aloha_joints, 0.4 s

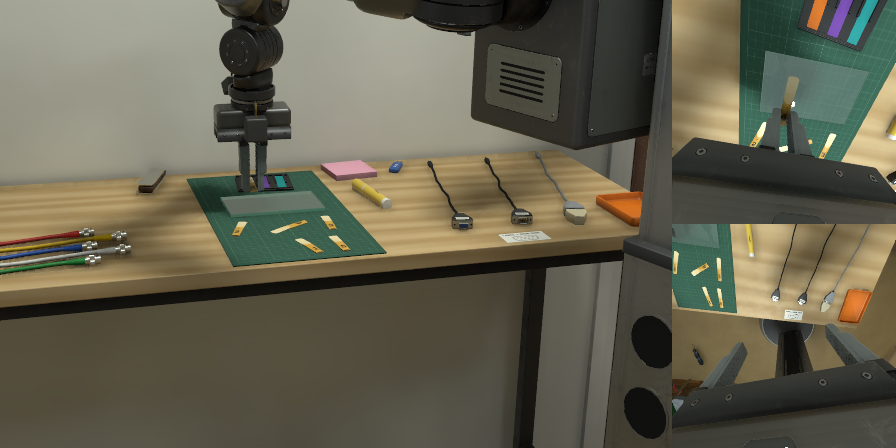R joints 121 5 -81 131 -77 30 -139, 315 -35 306, 0 0 -100, 0 -100 0, 110. L joints 95 25 -118 90 -62 4 132, 563 220 50, 3 -2 -100, -38 -92 0, 11. Torso joints 711. Base. Camera -847 1078 555, 77 -55 -33, -58 -81 1
[1.664, 0.437, -2.061, 1.571, -1.089, 0.061, 2.311, 0.10, 2.106, 0.094, -1.419, 2.282, -1.343, 0.523, -2.421, 1.00, 0.711, 0.000, 0.000, 0.000]

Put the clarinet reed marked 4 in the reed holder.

[1.608, 0.170, -2.116, 1.031, -1.052, 0.265, 2.055, 0.08, 2.100, 0.093, -1.422, 2.285, -1.342, 0.516, -2.419, 1.00, 0.714, 0.000, 0.000, 0.000]
